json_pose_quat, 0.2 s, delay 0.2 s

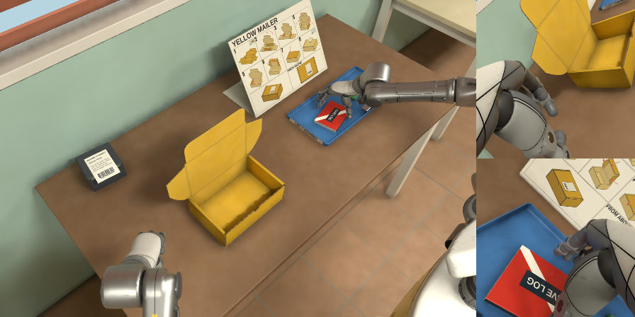R 676 -514 824, -1 0 -100, 99 16 -1, 103, tips 9 -9 133, 25 109 136, 6 111 135, -12 112 131. L 607 332 972, 9 -10 -99, -66 73 -14, 10, tips 17 -32 122, 18 -70 124, 7 -47 80, -11 -43 71. Base. Camera 187 486 1901, 43 -43 -79, -71 -70 0
{"right": {"position": [0.676, -0.514, 0.824], "rotation": [0.002, -0.650, -0.760, 0.003], "gripper": 0.103, "thumb": [0.009, -0.009, 0.133], "index": [0.025, 0.109, 0.136], "middle": [0.006, 0.111, 0.135], "ring": [-0.012, 0.112, 0.131]}, "left": {"position": [0.607, 0.332, 0.972], "rotation": [0.025, -0.359, 0.931, -0.065], "gripper": 0.010, "thumb": [0.017, -0.032, 0.122], "index": [0.018, -0.070, 0.124], "middle": [0.007, -0.047, 0.080], "ring": [-0.011, -0.043, 0.071]}, "base": [0.000, 0.000, 0.000]}

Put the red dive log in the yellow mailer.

{"right": {"position": [0.676, -0.513, 0.800], "rotation": [0.000, -0.650, -0.760, 0.002], "thumb": [0.009, -0.009, 0.134], "index": [0.025, 0.112, 0.135], "ring": [-0.011, 0.112, 0.131]}, "left": {"position": [0.606, 0.332, 0.973]}}
